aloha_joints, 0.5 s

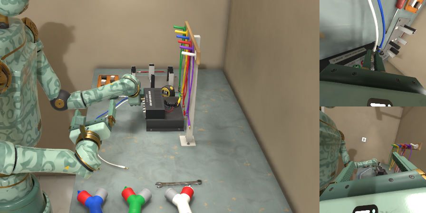R joints 65 84 -80 108 -8 81 -165, 390 -258 1135, 7 96 26, 91 -17 38, 110. L joints 28 -7 4 89 -19 -104 17, 536 366 858, 25 70 -67, -1 69 72, 10. Torso joints 331. Base. Camera 506 -1424 1759, 6 88 -46, 100 -5 3
[0.487, -0.126, 0.073, 1.549, -0.335, -1.816, 0.294, 0.09, 1.142, 1.468, -1.397, 1.893, -0.134, 1.414, -2.882, 1.00, 0.331, 0.000, 0.000, 0.000]

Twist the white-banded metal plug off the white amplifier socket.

[0.468, -0.126, 0.052, 1.542, -0.389, -1.809, 0.304, 0.00, 1.142, 1.471, -1.397, 1.898, -0.133, 1.411, -2.881, 1.00, 0.331, 0.000, 0.000, 0.000]
